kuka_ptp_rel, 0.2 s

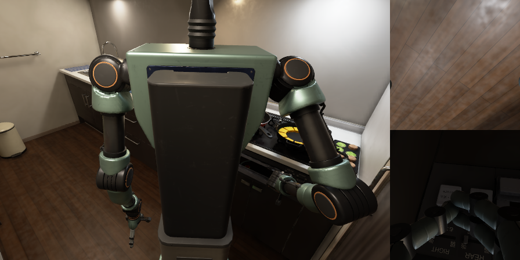R joints -48 20 105 -40 -45 -13, 215 -455 753, 44 -54 -72, 61 77 -20, 0, tips 0 -5 145, 12 4 146, -12 4 146. L joints -17 6 43 0 -20 1, 139 316 504, 10 9 -99, -99 4 -10, 126, tips 0 75 145, 12 -74 147, -12 -74 147. Torso joints 796. Base. Camera -448 1 1487, 86 2 -51, 3 -100 2

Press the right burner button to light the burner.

R: PTP_REL {A1 1.73, A2 5.62, A3 -9.07, A4 10.02, A5 11.68, A6 1.87}
L: PTP_REL {A1 0.07, A2 0.03, A3 -0.15, A4 0.15, A5 0.09, A6 -0.13}
